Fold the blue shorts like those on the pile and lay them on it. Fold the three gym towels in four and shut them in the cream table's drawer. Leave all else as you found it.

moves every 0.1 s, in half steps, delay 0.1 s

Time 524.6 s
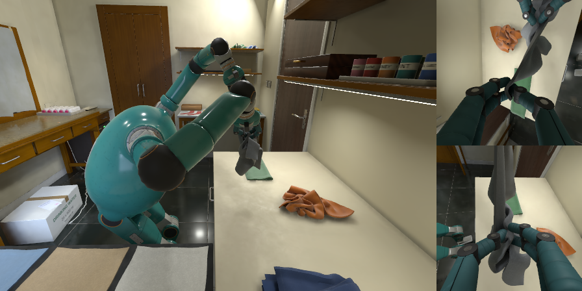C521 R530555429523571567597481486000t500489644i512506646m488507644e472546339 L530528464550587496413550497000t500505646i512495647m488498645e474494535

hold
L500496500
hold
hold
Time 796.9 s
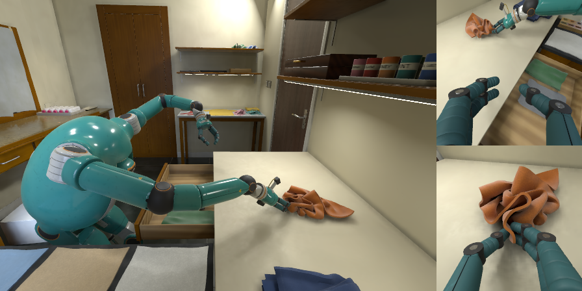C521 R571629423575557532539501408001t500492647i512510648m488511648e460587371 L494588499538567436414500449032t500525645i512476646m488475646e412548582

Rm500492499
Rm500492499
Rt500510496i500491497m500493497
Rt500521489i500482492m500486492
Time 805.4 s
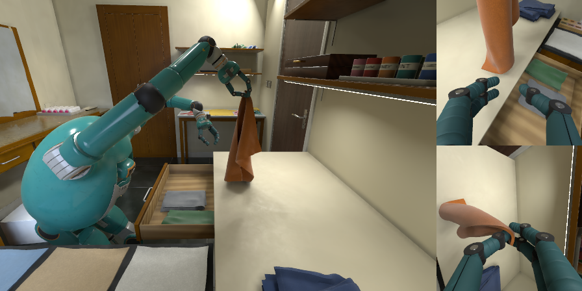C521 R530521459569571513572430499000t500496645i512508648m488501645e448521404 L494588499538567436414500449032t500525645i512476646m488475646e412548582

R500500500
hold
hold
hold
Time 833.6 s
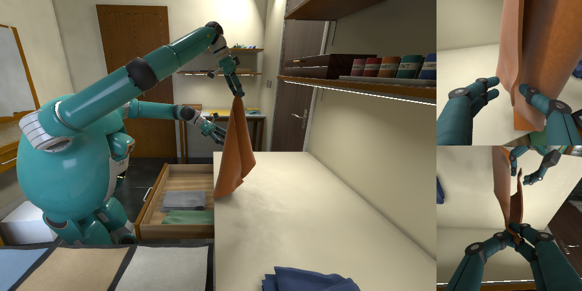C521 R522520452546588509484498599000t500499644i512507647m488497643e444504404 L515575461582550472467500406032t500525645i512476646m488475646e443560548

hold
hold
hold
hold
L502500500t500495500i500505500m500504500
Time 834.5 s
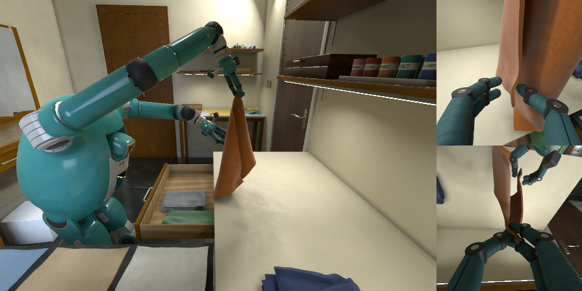C521 R522520452546588509484498599000t500499644i512507647m488497643e444504404 L515575461582550472467500406024t500520645i512480646m488479646e443560548

Lt500495500i500505500m500504500
Lt500495500i500505500m500504500
Lt500495500i500505500m500504500
Lt500495500i500505500m500504500
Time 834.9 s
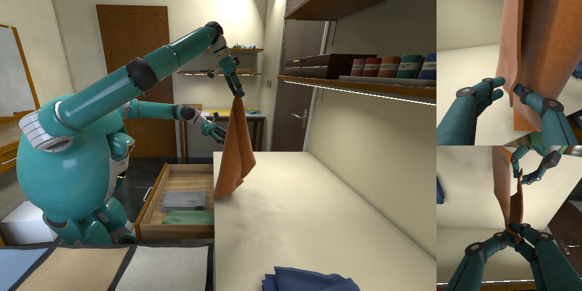C521 R522520452546588509484498599000t500499644i512507647m488497643e444504404 L515574461582550472467500406013t500515645i512486647m488483646e444560548

Lt500495500i500505500m500504500
Lt500495500i500505500m500504500
Lt500495500i500505500m500504500
Lt500495500i500505500m500504500
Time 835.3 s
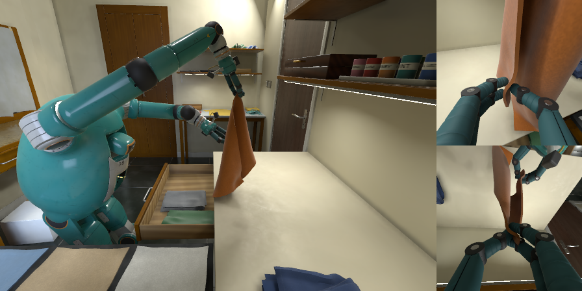C521 R522520452546588509484498599000t500499644i512507647m488497643e444504404 L515574461582550472467500406002t500509645i512491647m488488646e444560548

Lt500494499i500506499m500505500
Lt500498499i500508499m500506500
Lm500507499
Li500503499m500508499
Li500502498m500508498
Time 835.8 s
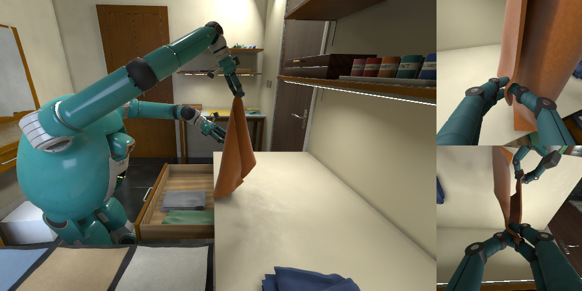C521 R522520452546588509484498599000t500499644i512507647m488497643e444504404 L515574461582550472467500406001t500510647i512494648m488490648e444560548

Lm500508498
Lt500492497i500508497m500506497
Lt500481491i500517493m500514493
Lt500471483i500524488m500522488
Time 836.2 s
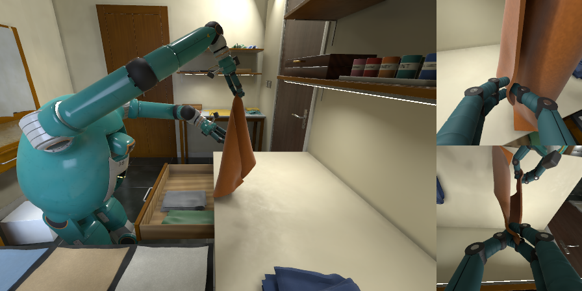C521 R522520452546588509484498599000t500499644i512507647m488497643e444504404 L515574461582550472467500406001t500510647i512493648m488492648e444560548

Lt500468480i500526486m500526486
hold
Lt500472482i500524486m500523487
hold
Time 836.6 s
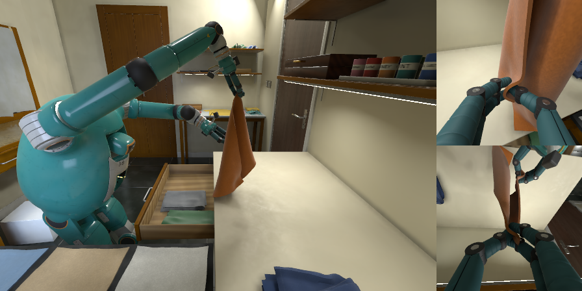C521 R522520452546588509484498599000t500499644i512507647m488497643e444504404 L515574461582550472467500406000t500507645i512496647m488496647e444560548

hold
hold
hold
hold
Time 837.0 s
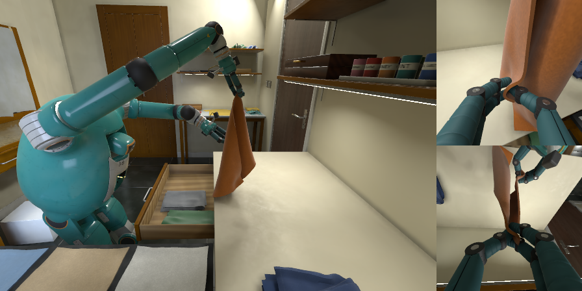C521 R522520452546588509484498599000t500499644i512507647m488497643e444504404 L515574461582550472467500406000t500507645i512496647m488496647e444560548

hold
hold
hold
L500498502
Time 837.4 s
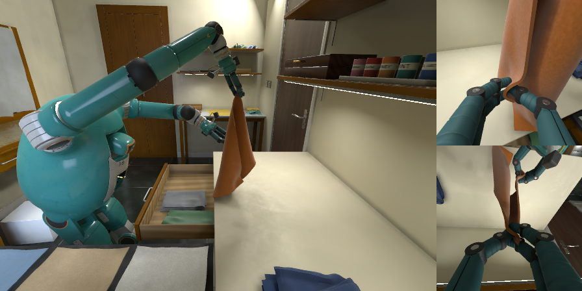C521 R522520452546588509484498599000t500499644i512507647m488497643e444504404 L515574461582550472467500406000t500507645i512496647m488496647e444560548

R498498498500498500500 L500498504502502500500
R496498496498494498500 L498496508504504502500
R494498496498492498500 L494494510506504502500
R492498494498490498500 L492490512508506502500
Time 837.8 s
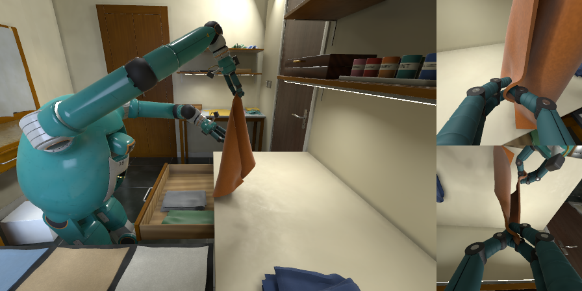C521 R522520451547588510481499598000t500499644i512507647m488497643e445504402 L514574463581551471466502406000t500507645i512496647m488496647e443559549

R490496492498488496500 L492486516508508502500
R490496492498484496500 L492482520510510502500
R488496492496482496500 L489482522514512504500
R486496490496480496500 L489480526516514504500
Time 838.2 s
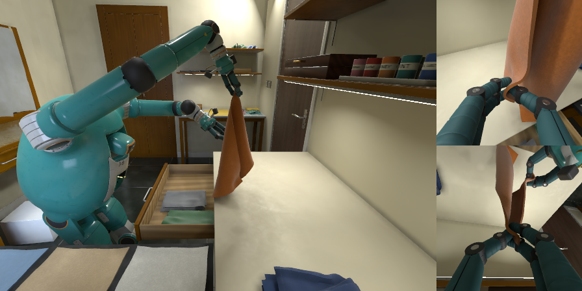C521 R520519450548587512473501596000t500499644i512507647m488497643e445504396 L513571466579554470461507408000t500507645i512496647m488496647e442555553

R484494488496478496500e497494462 L489476528516516504500
R484494486494476494500 L487472528518516504500
R482492486494474494500 L485468528518516506500
R482496484494472494500 L485468528520518506500
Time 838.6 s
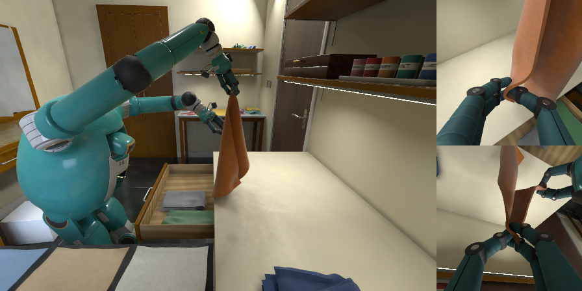C521 R516518447549585518455507589000t500499644i512507647m488497643e445503387 L510565472573561469449518416000t500506645i512496647m488496646e439548558

R480496484494472494500 L485466530522518507500e486454518
R480498484494470494500 L485464528522518507500
R478498483494468494500 L485460528522520507500
R478500483494468492500 L485458526522522507500
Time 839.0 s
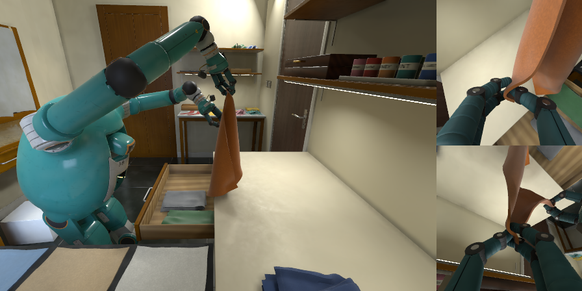C521 R512517444549584525437514577000t500499644i512507647m488497643e444505378 L506558478566569469437528428000t500506645i512496647m488496646e436539561

R478502483494468492500 L485458524524520507500m500521488
R478504481492468492500 L486458520524520507500
R480504482492468494500 L486456520524520507500
R480506482494468494500e489508462 L486456518524522507500
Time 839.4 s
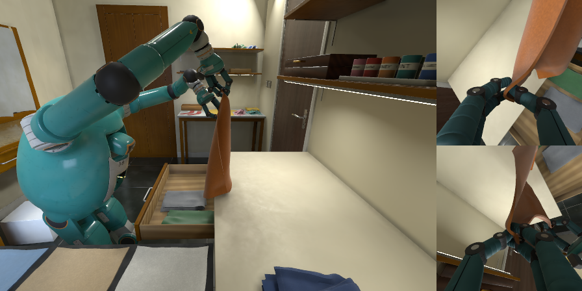C521 R507518440548582532422523559000t500499644i512507647m488497643e443508369 L503549483558576473426537444000t500506645i512496647m488496646e434531561

R480508484494470494500e489510464 L486458514522522507500
R480508484492470492500 L488460510522520507500
R480508486494470492500 L488460510522518507500
R482514486494472494500 L488466506522518507500
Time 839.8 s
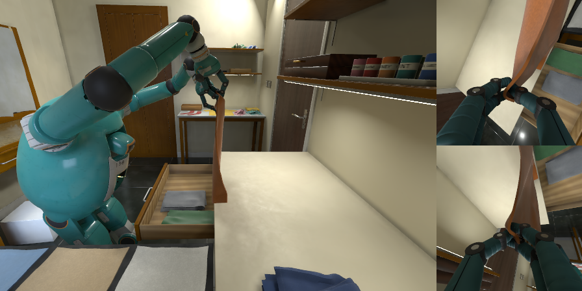C521 R503519437544581538412530538000t500499644i512507647m488497643e441510362 L499540487551583478417541464000t500506645i512496647m488496646e435524559

R484510486494474494500 L490464504520516504500
R484508486494474494500 L490464502518516504500
R484510488494476496500 L492468500516514504500
R486510490496480496500 L492472500516512504500
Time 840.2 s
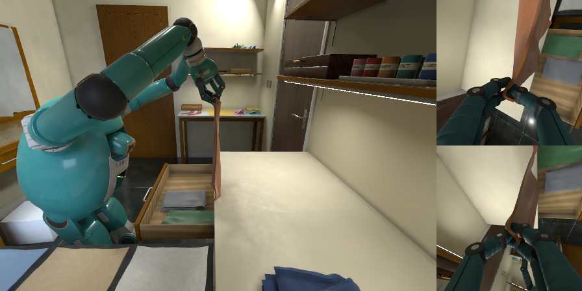C521 R499522434540581543408536519000t500499644i512507647m488497643e440514356 L497532487545588484412542481000t500506645i512496647m488497646e436518554

R488508490496482496500 L494474498514512504500
R488508490496484496500 L494476498512512504500
R490506492496486496500 L494480498512510502500
R494504494498488498500 L496484496510506502500
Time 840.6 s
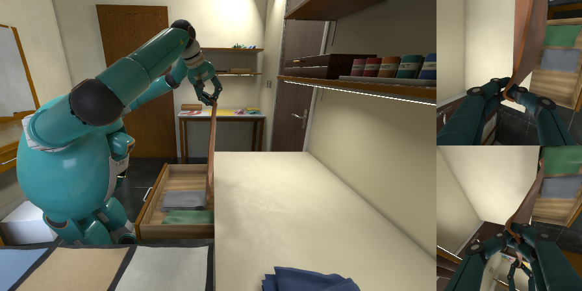C521 R497524431537581546408539506000t500499644i512507647m488497643e439516353 L495527487542590489409541493000t500506645i512496647m488497646e437514549

R494504496498490498500 L496488498506504502500
R496504496498494498500 L498492498504504500500
L498494500
R500500498500498500500
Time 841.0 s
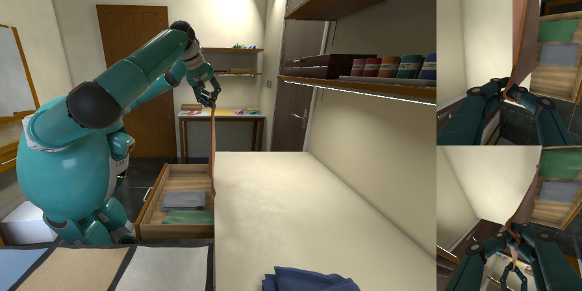C521 R495524431536581547409541499000t500499644i512507647m488497643e438517351 L495525487541591492409541498000t500506645i512496647m488497646e438512546

hold
R500500500
hold
L500500500
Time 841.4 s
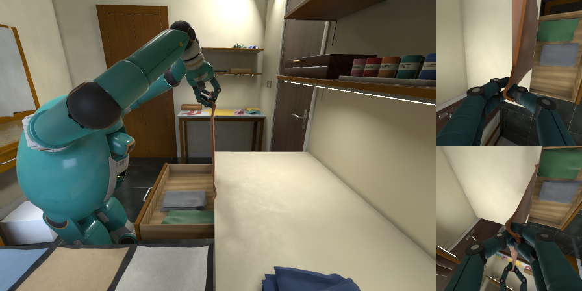C521 R495524431535581547409541499000t500499644i512507647m488497643e438517351 L494524487541591492409541498000t500506645i512496647m488497646e438511546

hold
hold
hold
hold
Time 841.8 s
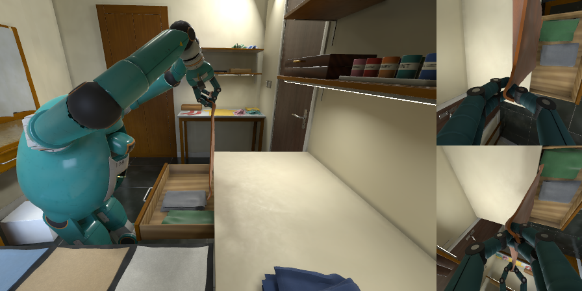C521 R495524431535581547409541499000t500499644i512507647m488497643e438517351 L494524487541591492409541498000t500506645i512496647m488497646e438511546

hold
hold
hold
hold
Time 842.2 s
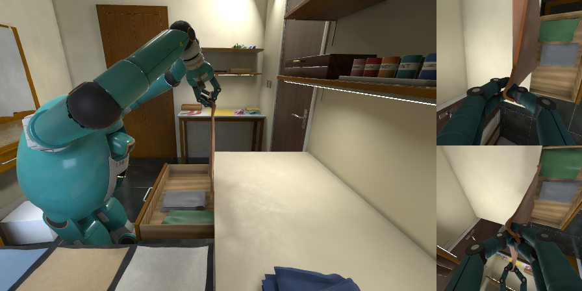C521 R495524431535581547409541499000t500499644i512507647m488497643e438517351 L494524487541591492409541498000t500506645i512496647m488497646e438511546

hold
hold
hold
hold
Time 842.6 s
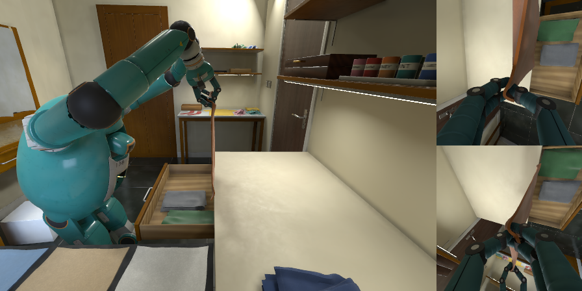C521 R495524431535581547409541499000t500499644i512507647m488497643e438517351 L494524487541591492409541498000t500506645i512496647m488497646e438511546

hold
hold
hold
hold
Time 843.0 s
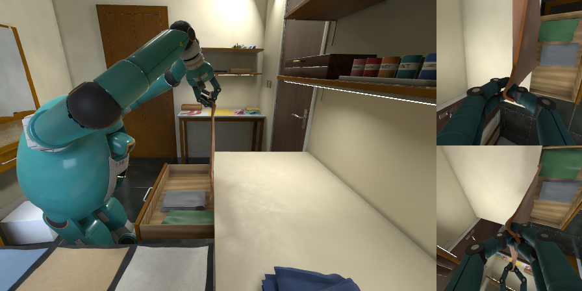C521 R495524431535581547409541499000t500499644i512507647m488497643e438517351 L494524487541591492409541498000t500506645i512496647m488497646e438511546

B500502500
B500506500
B500509500
B500513500
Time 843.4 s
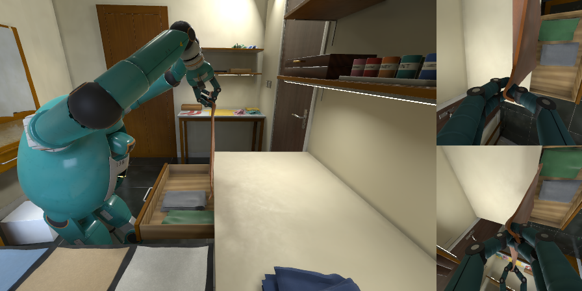C521 R495524432535581547409541499000t500499644i512507647m488497643e438517352 L494524488541591492409541498000t500506645i512496647m488497646e438511547

B500517500
B501520500
B501522500
B501525500
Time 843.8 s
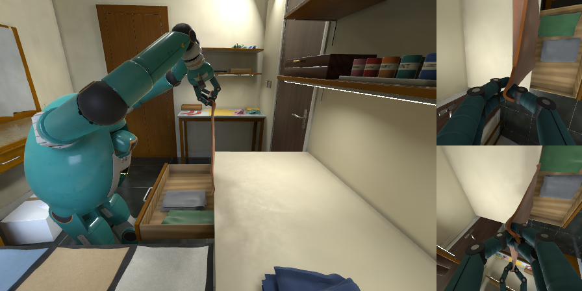C521 R495524440535581547409541499000t500499644i512507647m488497643e438517359 L494524496541591492409541498000t500506645i512496647m488497646e438511554

B501528500
B501531500
B501533501
B501535501
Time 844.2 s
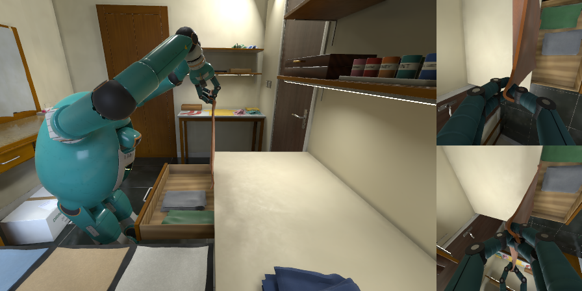C521 R496524452535581547409541499000t500499644i512507647m488497643e438517371 L495524508541591492409541498000t500506645i512496647m488497646e438511566

B501536500
B501537500
B501537500
B501538500
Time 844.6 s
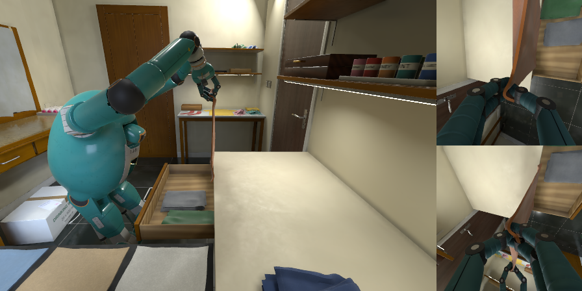C521 R496524467535581547409541499000t500499644i512507647m488497643e439517387 L495524522541591492409541498000t500506645i512496647m488497646e438511582

B501539500
B501539500
B501538500
B501537500
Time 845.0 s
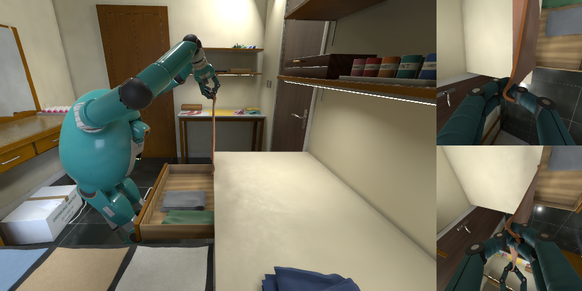C521 R496524484535581547409541499000t500499644i512507647m488497643e439517404 L495524539541591492409541498000t500506645i512496647m488497646e438511599

B501535500
B501533501
B501532501
B501530500
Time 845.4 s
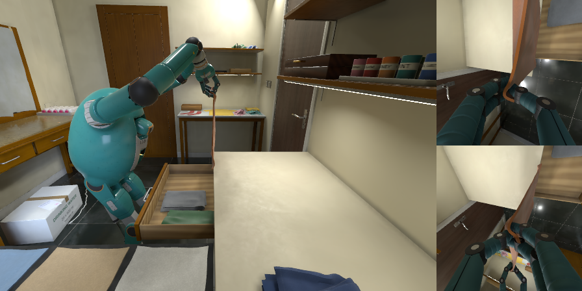C521 R496524501535581547409541498000t500499644i512507647m488497643e439517420 L495524557541591492409541498000t500506645i512496647m488497646e438511614

B501528500
B501524500
B501521500
B500518500
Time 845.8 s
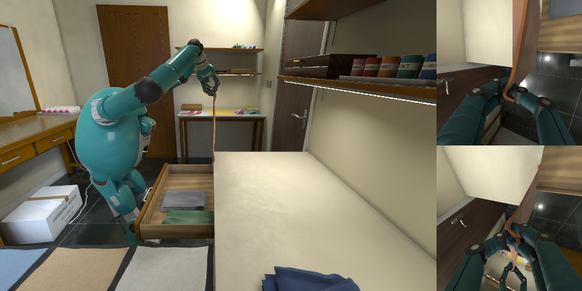C521 R496524512535581547409541498000t500499644i512507647m488497643e439517432 L495524568541591492409541498000t500506645i512496647m488497646e438511627

B500515500
B500512500
B500508500
B500504500
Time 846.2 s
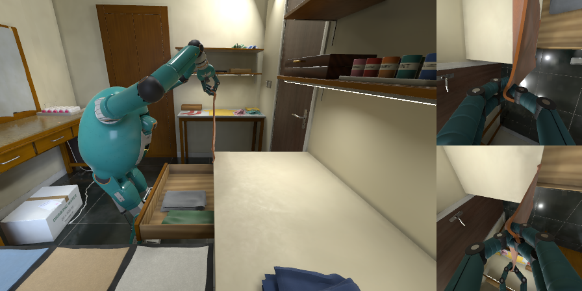C521 R496524519535581547409541498000t500499644i512507647m488497643e439517439 L495524575541591492409541498000t500506645i512496647m488497646e438511634

hold
hold
hold
hold
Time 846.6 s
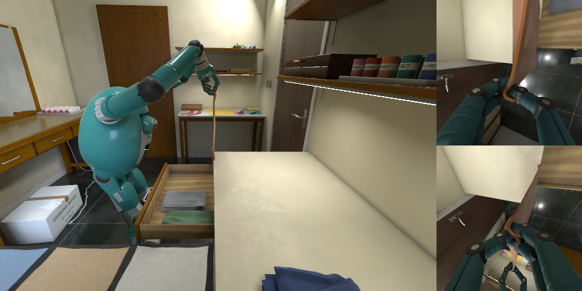C521 R496524519535581547409541498000t500499644i512507647m488497643e439517440 L495524575541591492409541498000t500506645i512496647m488497646e438511635

hold
hold
hold
hold
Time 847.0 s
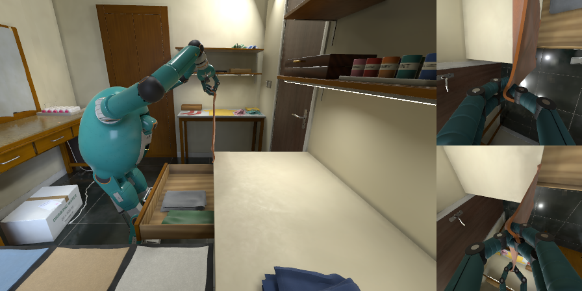C521 R496524519535581547409541498000t500499644i512507647m488497643e439517440 L495524575541591492409541498000t500506645i512496647m488497646e438511635

R496500502 L496500502
R492500502500500498500 L492500504500500498500e490490510
R486502504500500496500 L488500506500500496500e484488518
R480502505500500494500 L482498508500500494500e481490522
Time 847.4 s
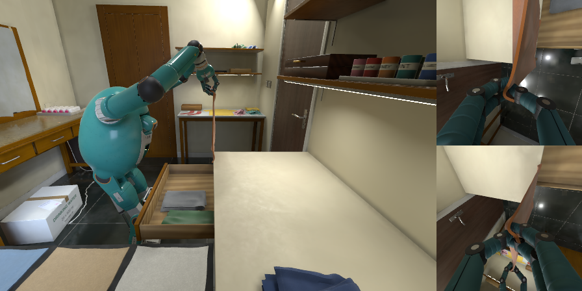C521 R495524520536580548409542499000t500499644i512507647m488497643e439517439 L494524576542590492409542498000t500506645i512496647m488497646e438511636

R478504505500500494500 L478500507500502494500e483494522
R478504507500500494500 L476500509500502494500
R478506505498500494500 L478502509502500494500
R480500505500500494500 L480496507500500494500
